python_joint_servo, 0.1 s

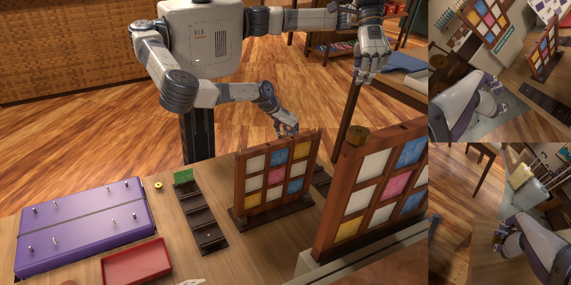R joints 82 0 -109 102 45 -49 58, 377 192 47, 0 0 -100, 45 89 0, 16, tips 15 31 124, 24 62 126, 6 62 125, -9 40 61, -21 39 55. L joints 91 61 -65 102 86 -79 16, 563 277 348, 0 0 -100, -91 42 0, 25, tips 15 -26 125, 24 -67 125, 6 -67 125, -10 -40 66, -21 -39 60. Torso joints 713. Base. Camera 1135 -393 719, -74 29 -60, 38 92 -3
right.servo_j([1.428, 0.007, -1.907, 1.788, 0.786, -0.847, 1.017])
right.gripper.move(0.016)
right.move_thumb(0.015, 0.031, 0.124)
right.move_index(0.024, 0.062, 0.126)
right.move_middle(0.006, 0.062, 0.125)
right.move_ring(-0.009, 0.040, 0.061)
right.move_little(-0.021, 0.039, 0.055)
left.servo_j([1.592, 1.073, -1.139, 1.787, 1.498, -1.386, 0.283])
left.gripper.move(0.025)
left.move_thumb(0.015, -0.026, 0.125)
left.move_index(0.024, -0.067, 0.125)
left.move_middle(0.006, -0.067, 0.125)
left.move_ring(-0.010, -0.040, 0.066)
left.move_little(-0.021, -0.039, 0.060)
torso.move(0.713)
base.move(0.000, 0.000, 0.000)

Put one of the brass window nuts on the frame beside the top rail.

right.servo_j([1.501, 0.044, -1.837, 1.789, 0.872, -0.920, 1.052])
right.gripper.move(0.001)
right.move_thumb(0.017, 0.048, 0.120)
right.move_index(0.022, 0.052, 0.123)
right.move_middle(0.006, 0.054, 0.123)
right.move_ring(-0.010, 0.040, 0.059)
right.move_little(-0.020, 0.039, 0.054)
left.move_ring(-0.010, -0.041, 0.066)
left.move_little(-0.021, -0.039, 0.059)
